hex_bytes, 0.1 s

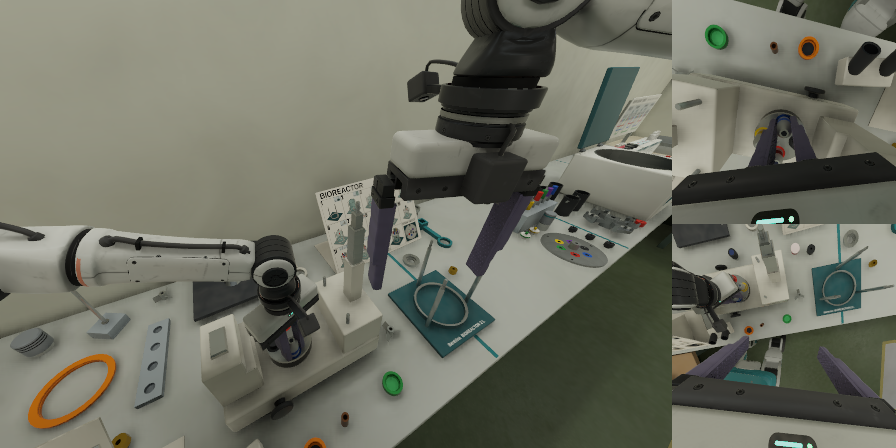R 118 213 200, 0 100 0, 99 0 16, 128. L -93 496 241, 0 100 0, -66 0 -75, 24. Base. Head -9 35. Camera 1373, 0 58 82, 100 0 0

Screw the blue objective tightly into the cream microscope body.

8008008008008008000007FB7FD800801800A8ADC7800800800800800
